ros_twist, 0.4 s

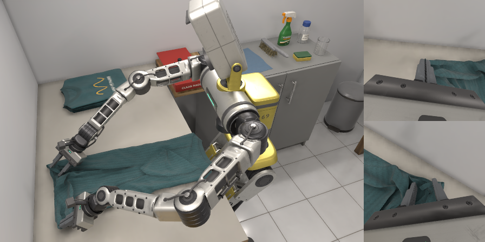R 736 -54 814, 74 20 -64, 57 -70 44, 39. L 691 217 842, 81 -7 -59, -9 -100 0, 2. Base. Camera 423 779 1748, -18 -71 -68, -97 25 -1

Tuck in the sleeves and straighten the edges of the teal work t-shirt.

right_twist: {linear: {x: 0.008, y: -0.001, z: -0.004}, angular: {x: 0.09, y: 0.02, z: -0.09}}
right_gripper: {position: 0.039}
left_twist: {linear: {x: 0.000, y: 0.000, z: 0.000}, angular: {x: 0.00, y: 0.00, z: 0.00}}
left_gripper: {position: 0.004}
cmd_vel: {linear: {x: 0.000, y: 0.000}, angular: {z: 0.000}}
